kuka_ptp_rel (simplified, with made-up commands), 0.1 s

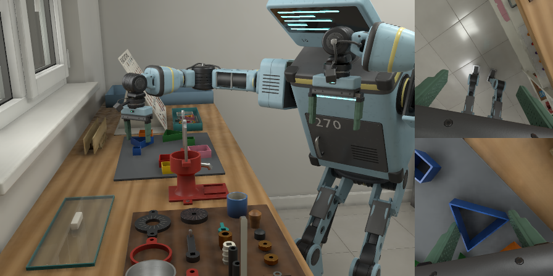R joints -53 96 86 76 90 -92 -21, 438 -654 887, 0 0 -100, 21 -98 0, 77. L joints 145 30 -85 109 115 -98 82, 421 99 1051, 0 0 -100, 0 -100 0, 110. Torso joints 347. Base. Camera 1476 542 1328, -74 -61 -28, -63 77 -2

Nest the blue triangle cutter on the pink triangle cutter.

R: PTP_REL {A1 1.34, A2 -0.21, A3 0.45, A4 0.38, A5 -0.30, A6 -1.76, A7 0.16}
R: GRIP(73.2)
